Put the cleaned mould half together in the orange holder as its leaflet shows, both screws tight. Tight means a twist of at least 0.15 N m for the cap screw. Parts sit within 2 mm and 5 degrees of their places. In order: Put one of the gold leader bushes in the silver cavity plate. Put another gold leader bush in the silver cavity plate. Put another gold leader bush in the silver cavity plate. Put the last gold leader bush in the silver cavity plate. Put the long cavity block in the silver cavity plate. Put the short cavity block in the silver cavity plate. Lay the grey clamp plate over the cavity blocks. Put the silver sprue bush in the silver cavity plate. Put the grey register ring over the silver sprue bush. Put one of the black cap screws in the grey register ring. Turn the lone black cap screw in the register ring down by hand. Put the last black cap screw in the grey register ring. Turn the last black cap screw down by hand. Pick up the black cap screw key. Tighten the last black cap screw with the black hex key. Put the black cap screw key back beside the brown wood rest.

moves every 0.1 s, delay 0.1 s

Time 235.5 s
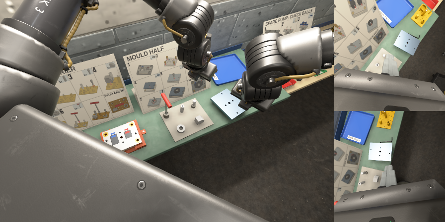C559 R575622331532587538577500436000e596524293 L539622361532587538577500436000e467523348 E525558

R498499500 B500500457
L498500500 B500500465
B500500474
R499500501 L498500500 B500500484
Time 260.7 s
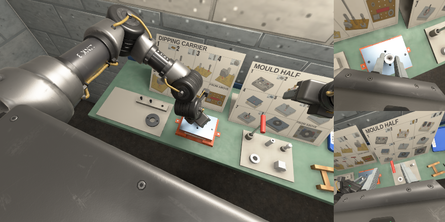C559 R597596315521582553593500463060e631509259 L541661335539587529561500421026e473567351 E525558

hold
hold
L500502500
L500504500
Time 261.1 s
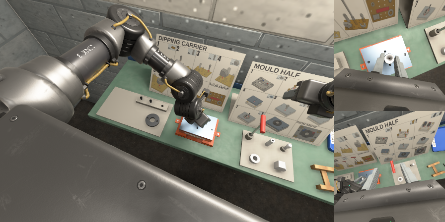C559 R597596315521582553593500463060e631509259 L541661335539587529561500421026e473567351 E525558

L500505499
L500504499
hold
hold
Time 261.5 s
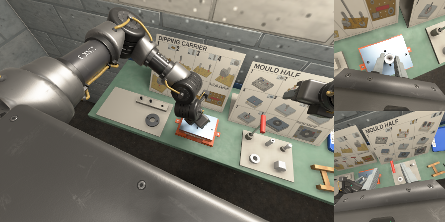C559 R597596315521582553593500463060e631509259 L541663335538587530561500421026e473569350 E525558

hold
L500505500
L499511500
L499514500
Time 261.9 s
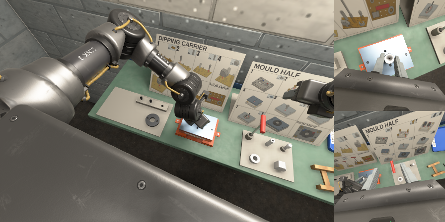C559 R597596315521582553593500463060e631509259 L542664335538587529561500421026e473569350 E525558

L500514500
L500513499
L500511500500500500521
L500507500
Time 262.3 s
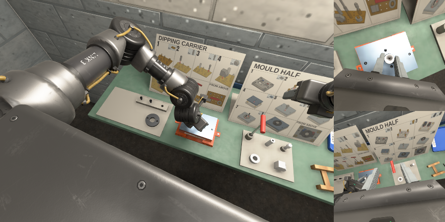C559 R597596315521582553593500463060e631509259 L541670335538587530561500421026e472574349 E525558

hold
hold
hold
hold
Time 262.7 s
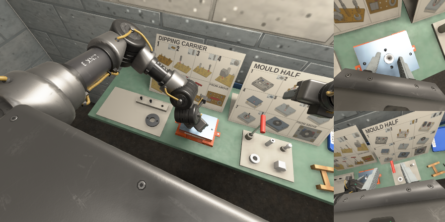C559 R597596315521582553593500463060e631509259 L542671335538588529561500421047e472576349 E525558

L496494501500498500500
L491488501500496500507e498491503
L484485503500493500500e495488505
L476487504500490500515e491490505
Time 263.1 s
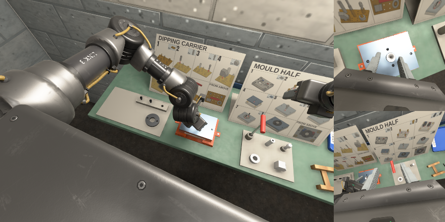C559 R597596315521582553593500463060e631509259 L539668335537587531564500423053e471574350 E525558

L468489506499487500500
L461492507499484501508
L457496508499482501500
L455499509500481501509
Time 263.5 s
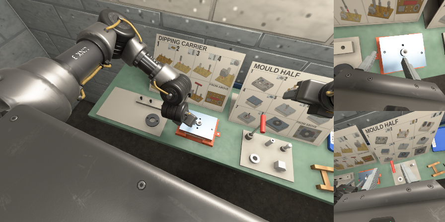C559 R597596315521582553593500463060e632509259 L525664338530588537578499438070e466570352 E525558

L454501508500480501500e489499503
L454501508500480501509e490497503
L454501508500481501500e487498503
L455502508499481501506e485498502
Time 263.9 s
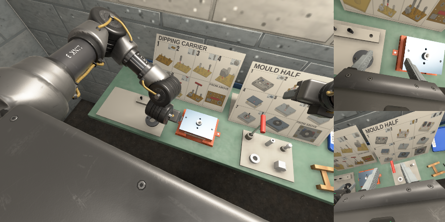C559 R597596315521582553593500463060e631509259 L505664342518588543593499463088e459570353 E525558

L459507507499483501500
L465510506500485501503
L473514504500489501500
L481515503500492501500
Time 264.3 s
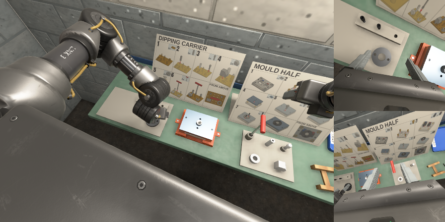C559 R597596315521582553593500463060e632509259 L489667344507589545599500485097e452571354 E525558

L489515502
L495513500500498500500
L498509500
L500505500
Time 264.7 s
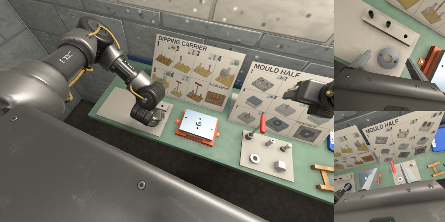C559 R597596315521582553593500463060e631509259 L485673345504589546600500491097e448575353 E525558

hold
hold
hold
hold
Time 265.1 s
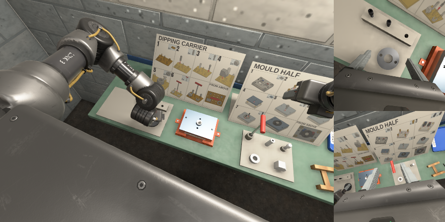C559 R597596315521582553593500463060e631509259 L485674345504589546600500491097e447576352 E525558

L500508500500500500487
L500516500500500500482
L500517500
L500514500e492513496
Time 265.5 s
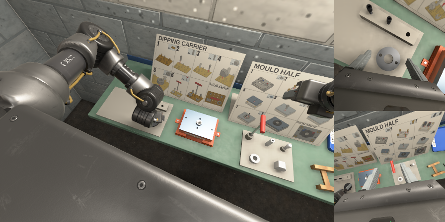C559 R597596315521582553593500463060e631509259 L485678345504589546600500491089e447579352 E525558

L500508500
hold
hold
L500499500500500500479
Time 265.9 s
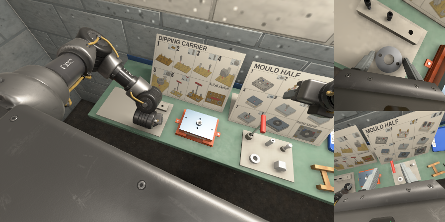C559 R597596315521582553593500463060e632509259 L485681345504589546600500491079e445582351 E525558

hold
hold
L500500500
hold
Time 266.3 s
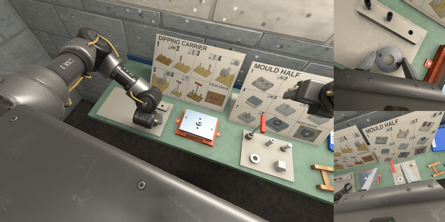C559 R597596315521582553593500463060e631509259 L485681345504589546600500491070e445582351 E525558

hold
L500491500500501500500
L502482499500502500500
L506474499500505500500
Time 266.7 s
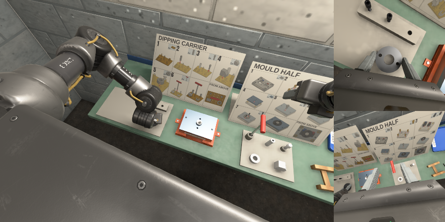C559 R597596315521582553593500463060e631509259 L485678345504589546600500490070e445581351 E525558

L512471498500509500500
L520470497500514500500
L527474496500520500500
L534480495501526500500e497485504
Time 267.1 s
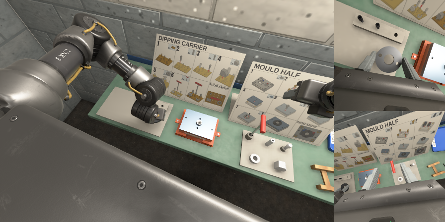C559 R597596315521582553593500463060e631509259 L491667344512589544597500474070e446574353 E525558

L539487494500530500500e492491502
L542492493500533500500e488497501
L544495493500534499500e490500500
L545497492500535499500e496501500
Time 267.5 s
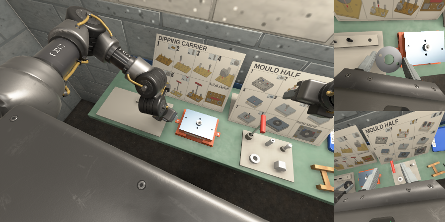C559 R597596315521582553593500463060e631509259 L508662342529589535576501435070e444570354 E525558

L544497491500535499500e504499500
L543497491500535499500
L542498491500534499500
L539500491500531499500
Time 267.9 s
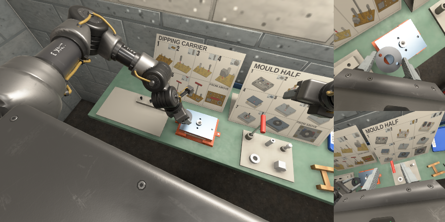C559 R597596315521582553593500463060e631509259 L526661338543589516534501406070e446569354 E525558

L534503492500527499500
L527506494500522500500
L520507495500517500500
L512508497500511500500
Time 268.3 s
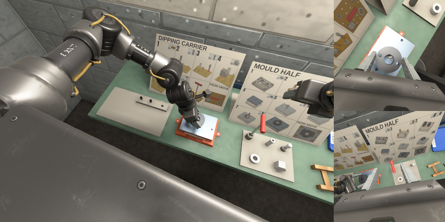C559 R597596315521582553593500463060e631509259 L539663335545589499497500400070e456569354 E525558

L506508498500506499500
L501505499
L500503500500500500500
hold
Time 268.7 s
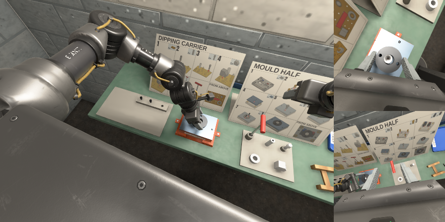C559 R597596315521582553593500463060e631509259 L542666334546589495489500401070e459571353 E525558

hold
hold
hold
hold
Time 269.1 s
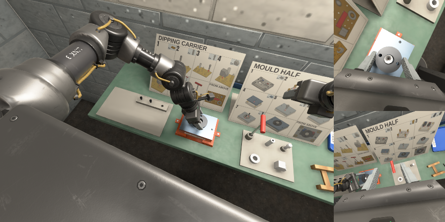C559 R597596315521582553593500463060e631509259 L542667334546589496490500401070e459572353 E525558

L499501500
L500504500
L500505499
L500503499
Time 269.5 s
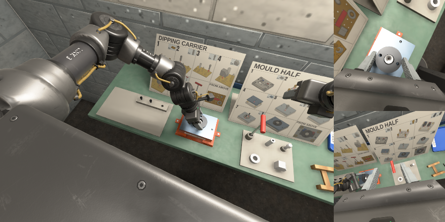C559 R597596315521582553593500463060e631509259 L542668335546589496490500401070e459572352 E525558

hold
hold
hold
L499504500
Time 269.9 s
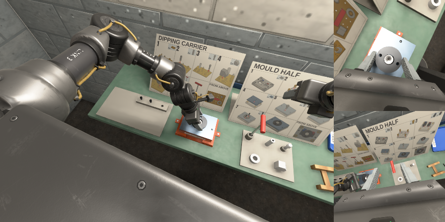C559 R597596315521582553593500463060e631509259 L542668334546589496490500401070e459573352 E525558

L500509500500500500521
hold
L500501500
hold
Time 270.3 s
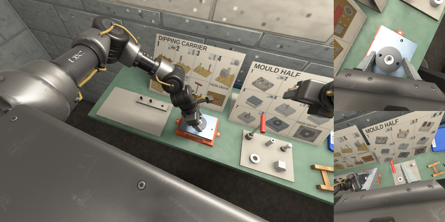C559 R597596315521582553593500463060e631509259 L542671334546589495490500401082e460575352 E525558

hold
hold
hold
hold
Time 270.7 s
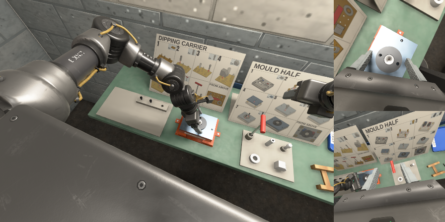C559 R597596315521582553593500463060e631509259 L542671335546589496490500401091e460575352 E525558

L496494502498496501500e498493502
L491488505496491502494e494488504
L484486509493484504500
L477488513490477506490
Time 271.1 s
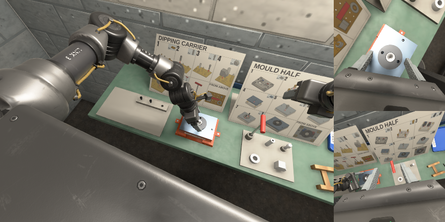C559 R597596315521582553593500463060e631509259 L540668336544590496499496400085e458572353 E525558

L468490518487468508500
L462492521485461510491
L457495524484455511500
L456498526485452511492
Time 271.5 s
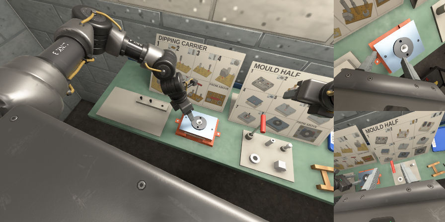C559 R597595315521582553593500463060e631509259 L526664344534594498548480415069e449569354 E525558

L455499526487451511500e479495500
L454500526488450512492e481494500
L454500526490450511500e483494500
L455500525493451511492e483497499
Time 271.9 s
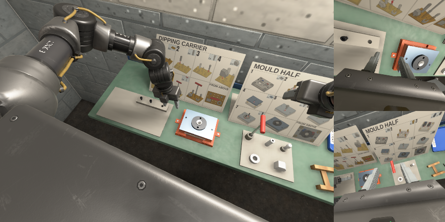C559 R597596315521582553593500463060e631509259 L506664355520598499594481473053e439567354 E525558

L457500525495452510500e483499498
L461502522496456509496e488502498
L466505518497462508500e491504498
L473507514498470507500e497504499
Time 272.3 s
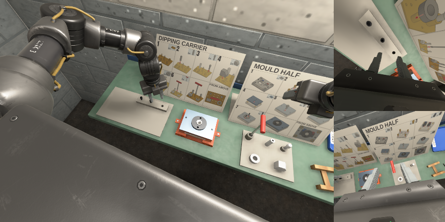C559 R597596315521582553593500463060e632509259 L489664365506600500591494540041e432567354 E525558

L482508509499480505500
L490507506500488503500
L495506503501494501500
L499504501501498500497
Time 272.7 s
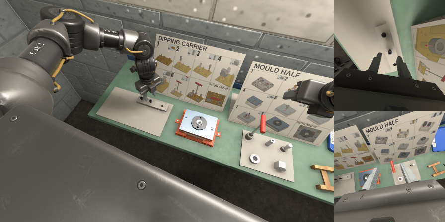C559 R597596315521582553593500463060e631509259 L482667369500600500577500563041e431568353 E525558

L500502500500500500497
L500500500500500500497
hold
hold
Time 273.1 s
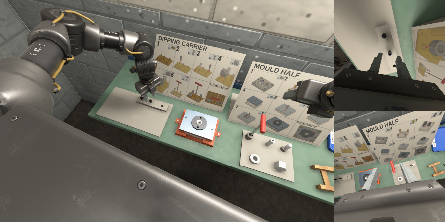C559 R597596315521582553593500463060e631509259 L481668369500600500577500564038e431569353 E525558

hold
hold
L500508500500501501488
L501516501500501501483
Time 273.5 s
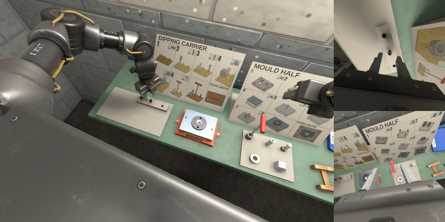C559 R597596315521582553593500463060e631509259 L481668369500600500577500564031e431569353 E525558

L501518500
L500514501
L500508500
L500503499
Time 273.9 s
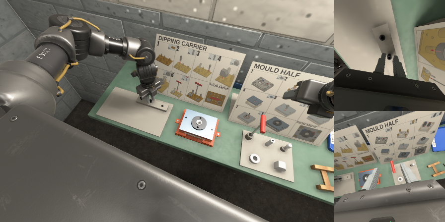C559 R597596315521582553593500463060e631509259 L481675369499600500577501563021e433573352 E525558

hold
L500499500500500500479
hold
hold
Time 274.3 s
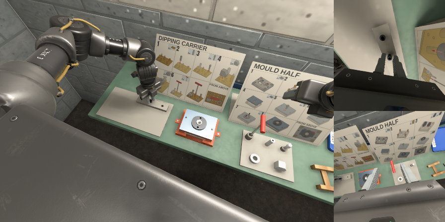C559 R597596315521582553593500463060e631509259 L482675369499600500577500563021e433574352 E525558

hold
hold
hold
hold
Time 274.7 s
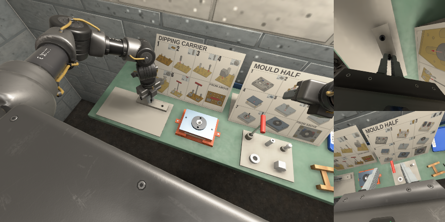C559 R597596315521582553593500463060e631509259 L482675369499600500577500563011e433574352 E525558

hold
L500495500
L500488499
L502481499500499500500
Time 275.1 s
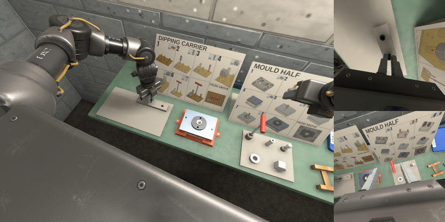C559 R597596315521582553593500463060e631509259 L482674369500600500578500563011e433573352 E525558

L503476497500497500500
L509473493500493500500
L515474489499488500500
L523477483499483500500
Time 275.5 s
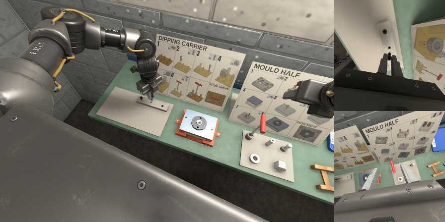C559 R597596315521582553593500463060e632509259 L485664367500600500573500569011e432568353 E525558

L530481479500478500500e525488505
L536489474500474501500e535487505
L540494472499470500500e539490503
L541498471499469500500e540497500
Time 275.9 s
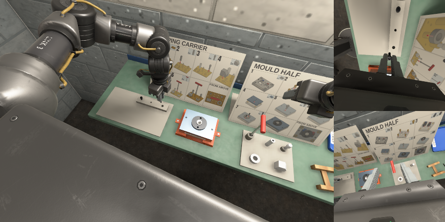C559 R597596315521582553593500463060e632509259 L498657358499600500545500589011e441564355 E525558

L541498470500469500500e542494499
L539499470500469500500e543500496
L540498471500469500500e542498494
L541498471500469500500e545498491
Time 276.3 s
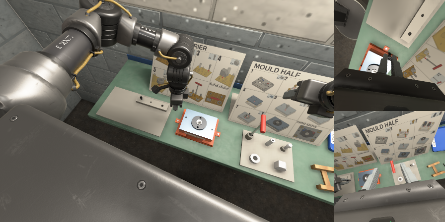C559 R597596315521582553593500463060e631509259 L515656345500600500501500600011e459562354 E525558

L540500472500470500500e543503489
L536502474499473500500e538505488
L530504477500476499500e535501488
L524506482500481499500e528502489
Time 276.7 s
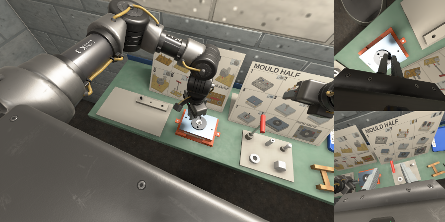C559 R597596315521582553593500463060e631509259 L531657334499600499460501592011e477563350 E525558

L518508487500486499500
L511510492500491500500
L506509496500495500500
L502506498
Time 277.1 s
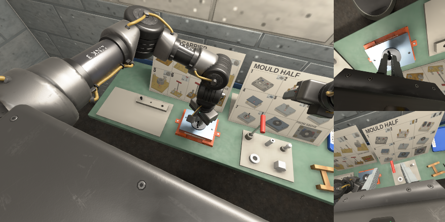C559 R597596315521582553593500463060e631509259 L538661329500600500444500583011e486565346 E525558

L501503499
L500502500
hold
hold
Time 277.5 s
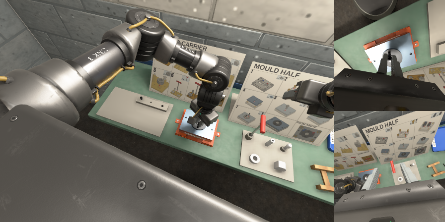C559 R597596315521582553593500463060e631509259 L538662329500600499443500582011e487567345 E525558

hold
hold
L499502500
L499504500
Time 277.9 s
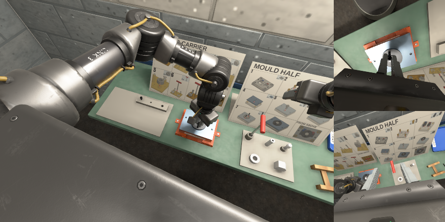C559 R597596315521582553593500463060e631509259 L538662329500600499443500582011e486567345 E525558

L500504500
L500504500
hold
hold
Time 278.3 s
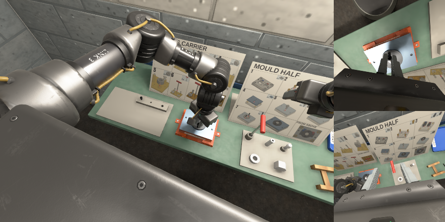C559 R597596315521582553593500463060e631509259 L538664329500600499443501582011e487568345 E525558

hold
L500504500
L500509500
L500512500
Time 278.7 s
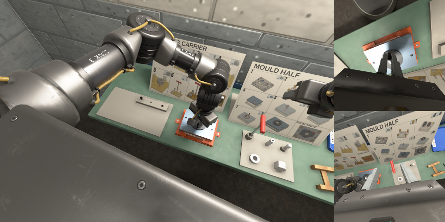C559 R597596315521582553593500463060e631509259 L538665329500600499443500582011e487569345 E525558

L500511500500504500500
L500507500500522500500
L499502500500542499500e507487500
L499501500500553499500
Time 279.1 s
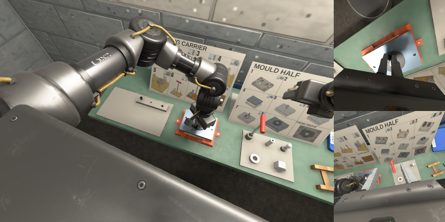C559 R597596315521582553593500463060e631509259 L538669329500600499462501592011e487571344 E525558

L499501500500555500500
L499501500501554500500
L500501500500554500500
L500501500500554500500e511484496
